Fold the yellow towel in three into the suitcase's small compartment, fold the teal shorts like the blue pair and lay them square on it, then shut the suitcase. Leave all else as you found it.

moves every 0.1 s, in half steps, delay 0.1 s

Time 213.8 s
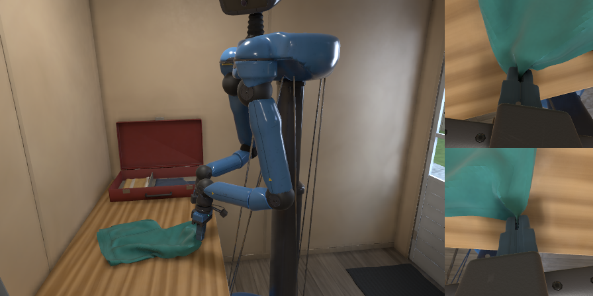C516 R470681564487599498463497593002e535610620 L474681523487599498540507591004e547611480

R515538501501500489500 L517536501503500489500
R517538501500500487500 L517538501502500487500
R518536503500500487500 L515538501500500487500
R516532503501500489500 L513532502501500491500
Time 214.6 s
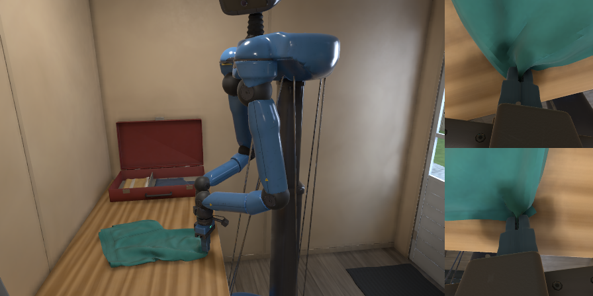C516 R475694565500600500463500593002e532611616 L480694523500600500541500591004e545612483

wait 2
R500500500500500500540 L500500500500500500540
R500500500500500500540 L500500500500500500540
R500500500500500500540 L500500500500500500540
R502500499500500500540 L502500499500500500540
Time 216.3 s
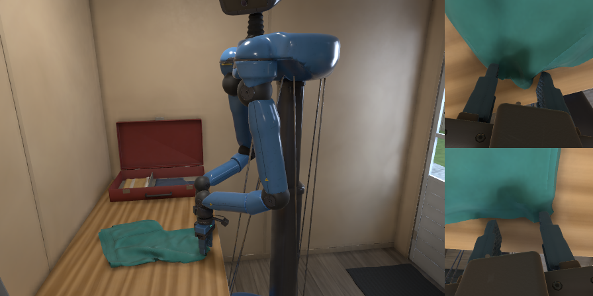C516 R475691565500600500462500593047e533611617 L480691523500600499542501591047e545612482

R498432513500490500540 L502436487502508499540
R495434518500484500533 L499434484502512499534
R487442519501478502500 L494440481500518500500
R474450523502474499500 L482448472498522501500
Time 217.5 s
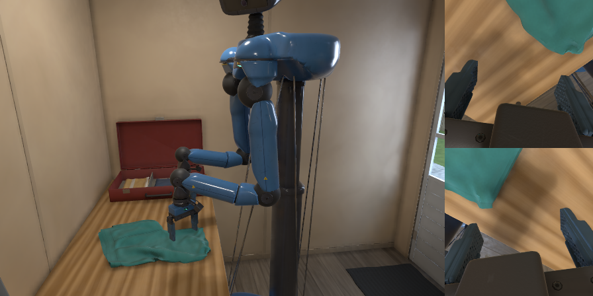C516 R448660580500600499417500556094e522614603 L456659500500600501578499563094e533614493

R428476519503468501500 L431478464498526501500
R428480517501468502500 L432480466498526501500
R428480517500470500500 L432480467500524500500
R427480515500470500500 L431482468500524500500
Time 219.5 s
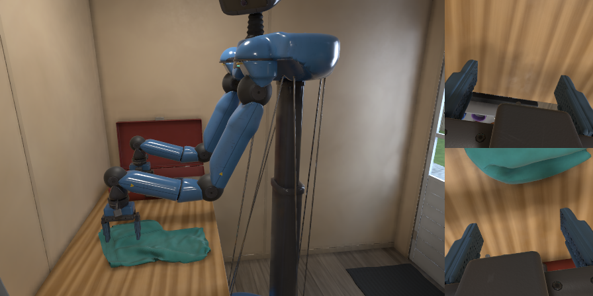C516 R398649588500600500401500489094e476605596 L410650479500600500599500511094e488605489

R475494456500488500500 L480498530500492500500
R466492442500484500500 L474500536500490500500
R461492433500480500500 L469500542500490500500
R460492431500480500500 L470498544500488500500
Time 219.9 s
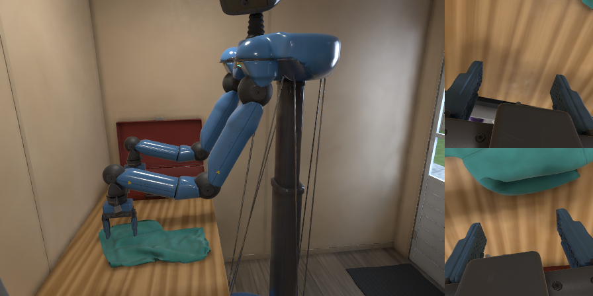C516 R392648577500600500402500478071e468601591 L405649486500600500598500518068e483603492

R463492432500480500500 L471496545500488500500
R463492432499480503500 L473498545500488500500
R463490432499480503500 L472498543501488502500
R461490433500480500500 L471498545501490502500
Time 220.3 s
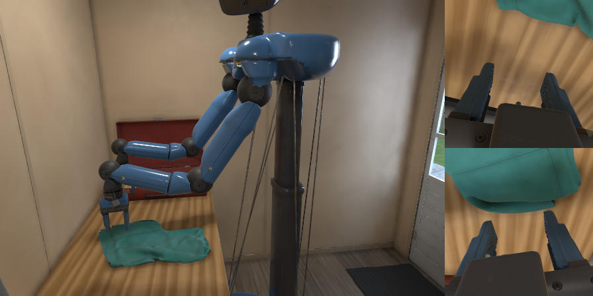C516 R383646562500600500407500463058e459593583 L399649496500600499596500527058e477600495

R461492433500482500500 L472498543502490499500
R465492438500484500500 L473498538502490499500
R471494451500486500500 L479498532500492500500
R481494466498490501500 L487498523500494500500
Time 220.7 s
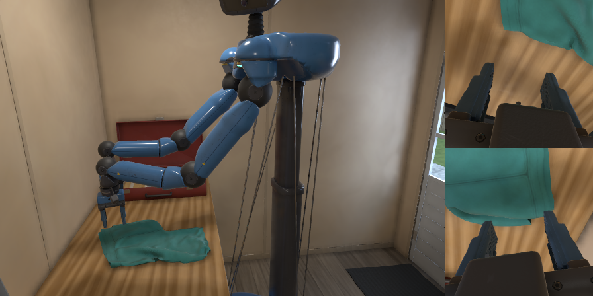C516 R375645548500600501413501451058e449580575 L393649505501600500594499534058e471595499

R492496484 L493498511
L499498504
hold
hold
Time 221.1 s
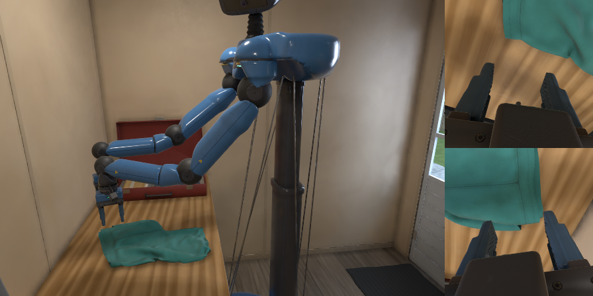C516 R373644544500600500415500448058e447578574 L391649508501600500593499536058e470594500

hold
R500506500e500508500 L502506499e502508499
R500516500e500518500 L502516499e502518499
R500528500e500530500 L500528500e502530499
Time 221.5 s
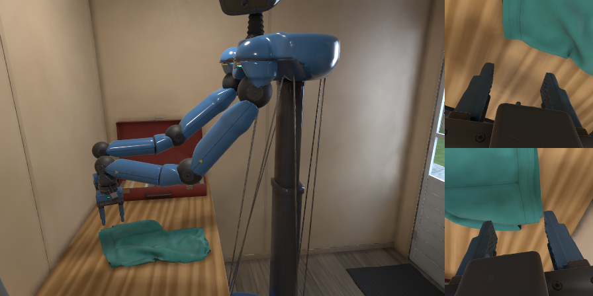C516 R373646544500600500415500448058e447580574 L391650508501600500593499536058e470596499

R500538500e500538500 L500538500e500538500
R500546500e500542500 L500546500e502542499
R500550500e500540500 L500552500e502542499
R500546500e500540500 L500546500e502542499
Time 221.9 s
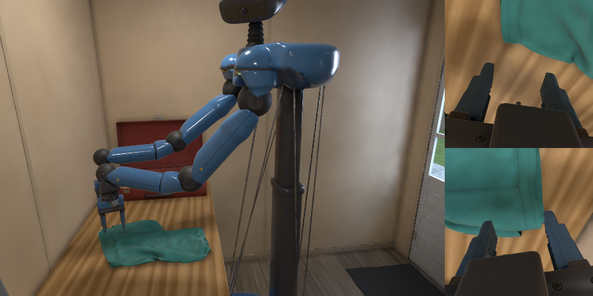C516 R373655545500600500414500448058e447588574 L391659508501600500593499536058e470605499

R500542500e500540500 L500542500e502542499
R500540500e500542500 L500540500e500542500
R500540500e502542499 L500540500e500542500
R500540500e502542499 L500540500e502542499
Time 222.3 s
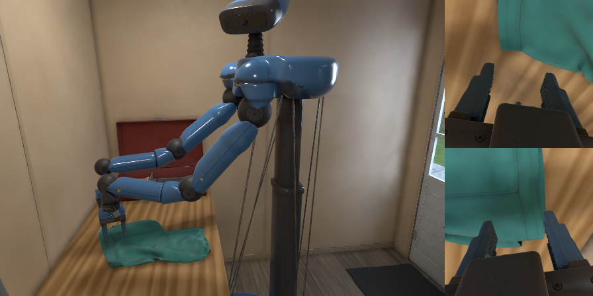C516 R373665544500600500414500448058e447598574 L391670508501600500593499536058e470614499

R500540500e502542499 L500540500e502542499
R500542500e502542499 L500542500e502542499
R502540499e502542499 L500540500e502542499
R502538499e502542499 L502538499e502542499
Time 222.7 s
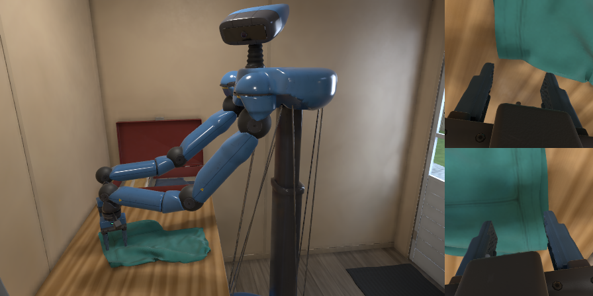C516 R373675544500600500414500448058e447607574 L391679507501600500593499536058e470624499

R500538500e500542500 L502538499e502542499
R501540502e500542500 L500540500e500542500
R501540502e500542500 L501540502e500542500
R500534500e502542499 L501534502e500542500
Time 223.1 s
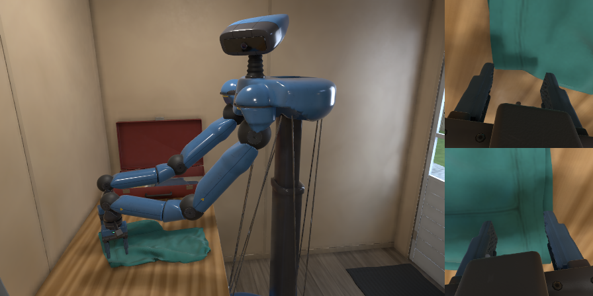C516 R373684545500600500414500448058e447617574 L391688507501600500593499536058e470633499

R500524500e502538499 L500524500e500536500
R502512499e502522499 L500512500e500520500
hold
hold
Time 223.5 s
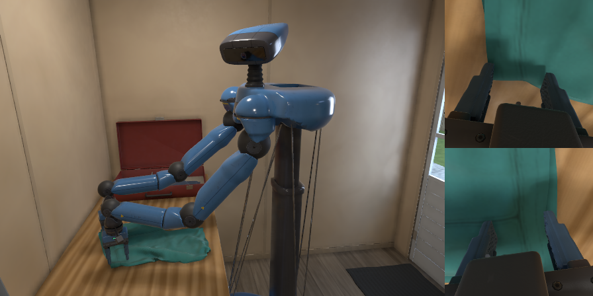C516 R373688544500600500414500448058e447622574 L391693508501600500593499536058e470638499

hold
hold
R500502500
R500510500 L500506500
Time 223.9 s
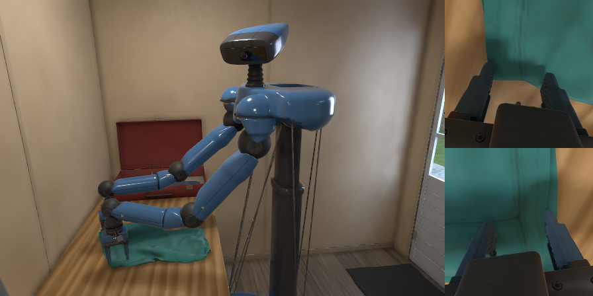C516 R373688544500600500414500448058e447622574 L391693508501600500593499536058e470638499

R500520500 L500510500
R500526500 L502514499
R501530502 L502516499
R501528502 L500516500
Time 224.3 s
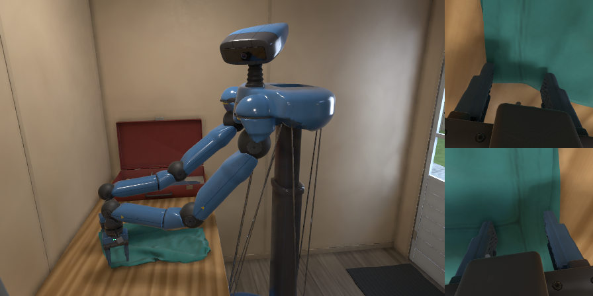C516 R373693544500600500415500448058e446621574 L391695508501600500593499536058e470638499

R500522500 L500512500
R500514500 L500506500
hold
hold
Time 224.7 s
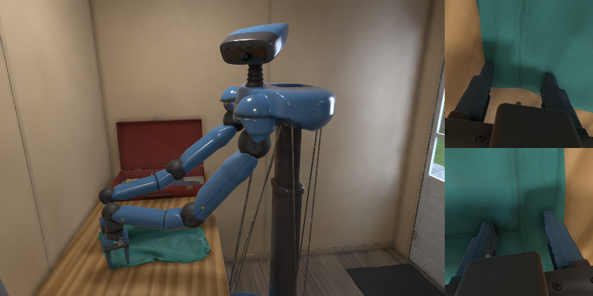C516 R373697545500600500414500448058e445619573 L391697508501600500593499536058e470638499

hold
L500502500
L500504500
L500506500
L500508500
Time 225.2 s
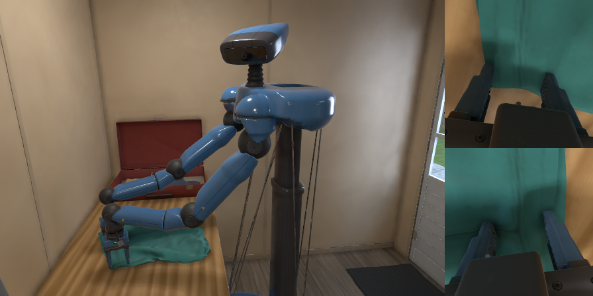C516 R373697545500600500415500448058e445619573 L391698507500600500593499536058e470638499

L500508500
L500510500
L500510500
hold
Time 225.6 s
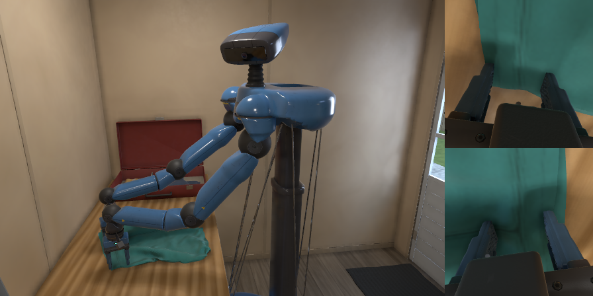C516 R373696545500600500415500448058e445619573 L391699507500600500593500536058e470638499

hold
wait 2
R500504500500500500460 L500508500500500500490
R500504500500500500460 L500508500500500500490
R499504498500500500460 L500510500499500498490
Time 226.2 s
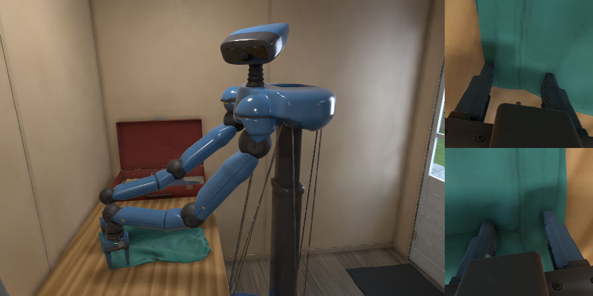C516 R373696545500600500415500448058e445619573 L391699507499600500593501536058e471638499

hold
R500504500500500500460 L500508500
R497504499498500501490 L503508501501500497490
R497504499498500501490 L503510501502500499490
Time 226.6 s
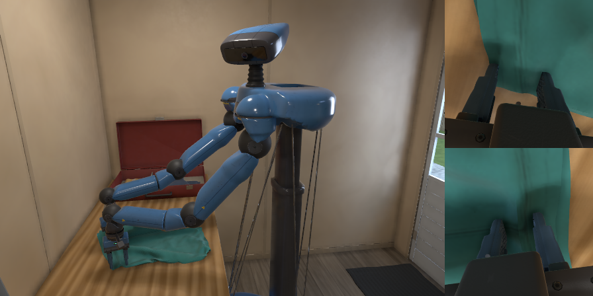C516 R374697545500600501415501448020e445619573 L391699508500600500593500536048e470638500

R498504501500500500492 L502510499502500499490
R500502500500500500492
R500504500500500500490 L502508499499500498490
R500504500500500500490 L503508501499500498490
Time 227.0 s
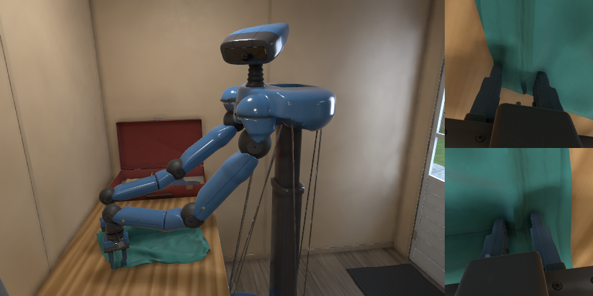C516 R374697545500600500415500448018e445619573 L391699507499600500593500536032e470638499

R497502499500500500494 L503510501499500498490
R497504499500500500493 L502510499499500498490
R500504500500500500492 L504508499499500498490
R500502500500500500492 L504508499502500499490
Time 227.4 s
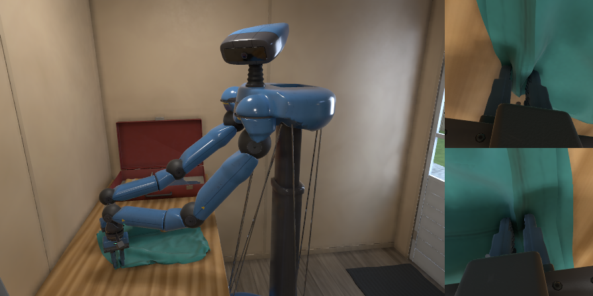C516 R373697545500600500415500448015e445619573 L391698508500600500593500536014e470638500

R500504500 L502510499502500499493
R497504499500500500495 L502510499499500498494
hold
hold
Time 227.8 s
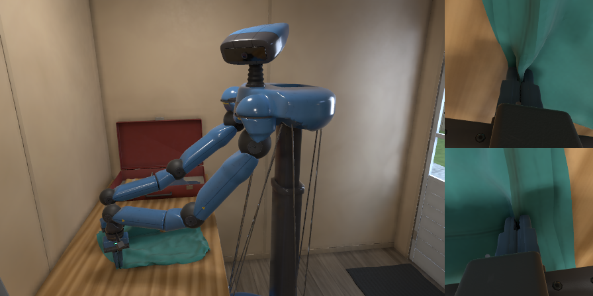C516 R374698545500600500415500448005e445618573 L391698508500600500593500536006e470638499

hold
R500504500 L502508499500500500490
hold
R498504501 L502510499
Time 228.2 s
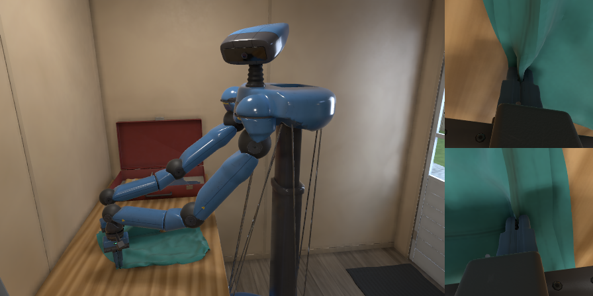C516 R374698545500600500415500448002e445618573 L391698508500600500593500536005e471638499

hold
hold
hold
R498506501
hold
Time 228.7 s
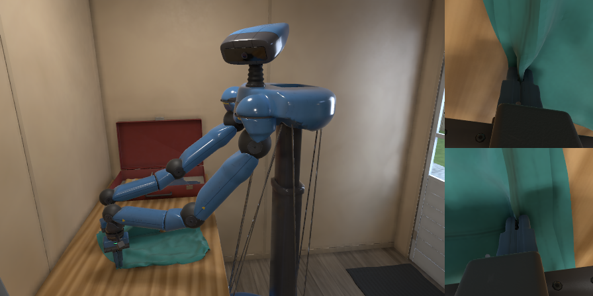C516 R374698545500600500415501448002e445618573 L391698508499600500593501536005e471638499

hold
R500504500
L502512499
hold
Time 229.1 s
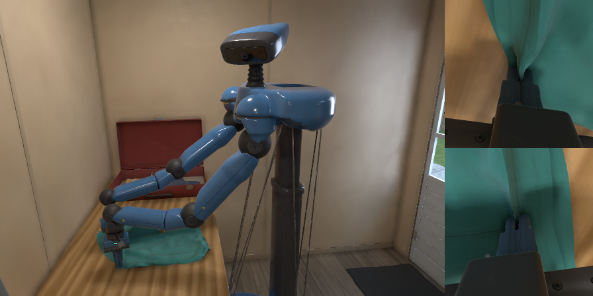C516 R374698545500600500415500448002e445618573 L391698508499600500593501536005e471638499

hold
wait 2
R497496499499500503500 L502502499500500500500
R496484501499500504500 L502490499501500502500
R496468501499500509500 L501472502500500506500
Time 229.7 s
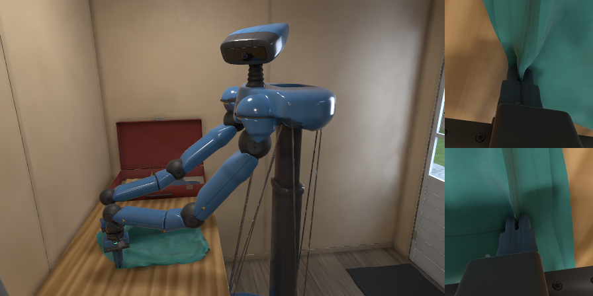C516 R373697545499600500415499448002e447621574 L391698508499600500593501537005e472639499

R499454503497498511500 L499456503499500511500
R501444504498498513500 L499442503498500513500
R499438504499500515500 L499436504498502513500
R497436505499500515500 L495436504498502513500
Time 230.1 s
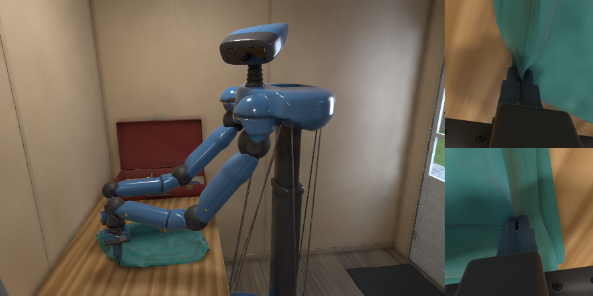C516 R373686545490599498415491447002e454630576 L391687508491600499593509536005e475642500

R496438506499500515500 L495438504499500515500
R496438506497502518500 L493436504497500516500
R496436506497502518500 L493436504497502518500
R496436508497502518500 L494434506497504518500
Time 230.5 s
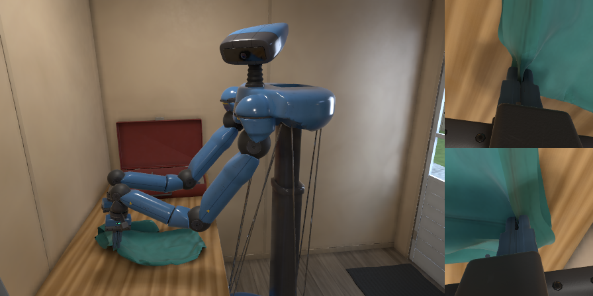C516 R372672546477597497417479448002e458634578 L389673509479598498591521535005e477643501

R496436508497504518500 L492436509497504518500
R497438511497504518500 L490436509495502518500
R496438512497504518500 L490436509495502518500
R496436514497504518500 L491434511498504520500
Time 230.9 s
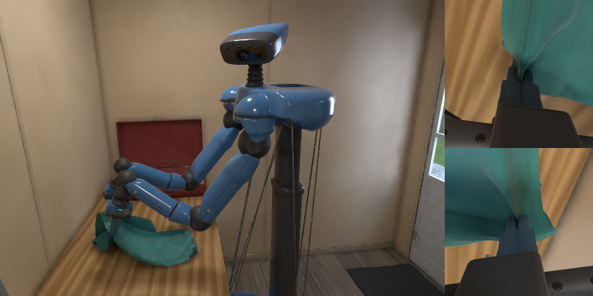C516 R371658549464593495420466451002e460636579 L388659511465594496588534532005e477643502

R496436514497502518500 L491436511498504520500
R498444513497502516500 L492442509497502516500
R497452511496504514500 L494450508496502514500
R497464509497502511500 L494464508497502511500
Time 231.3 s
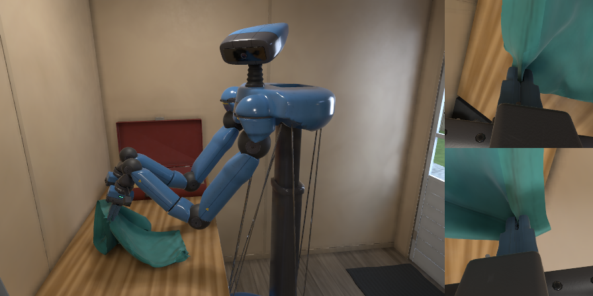C516 R371645551452588494423455454002e461637579 L386645513453588495584546530005e476642504

R498474507501502508500 L496474506499502509500
L499486503
R500496500501500502500
hold
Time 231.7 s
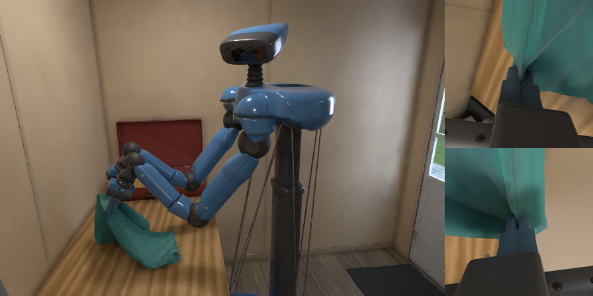C516 R370640553448585494425452455002e461637579 L385641514449586494582550528005e475641505

hold
hold
hold
hold
